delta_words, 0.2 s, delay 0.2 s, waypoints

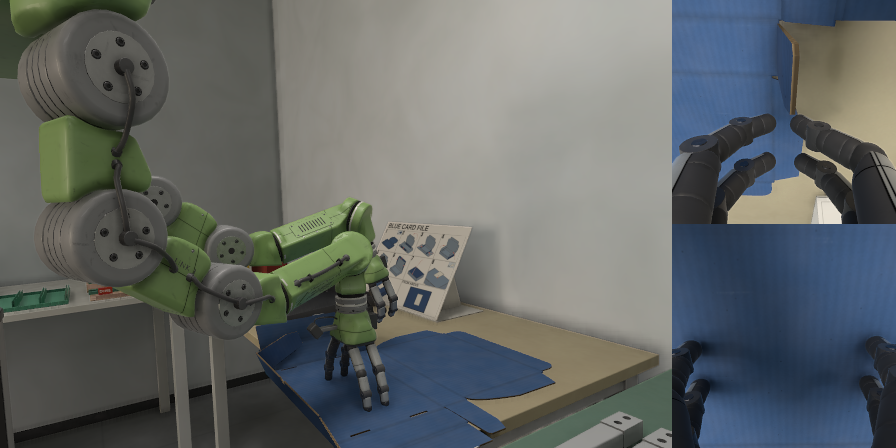R 21 374 831, 0 100 0, -47 0 88, 126, tips 19 -75 146, 18 75 146, -18 74 146, -18 -75 146. L 99 304 1082, 23 97 12, -46 0 89, 11, tips 18 12 146, 18 -14 146, -18 -14 147, -18 17 146. Base. Camera 388, 0 7 100, 100 4 0

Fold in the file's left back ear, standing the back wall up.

R left 2 down 9 near 2 tipaway 0 close 8t500504501i500500500m500500500r500504501 L right 1 down 1 ccw 1 close 9t500495500i500505500m500505500r500496500 B500501500
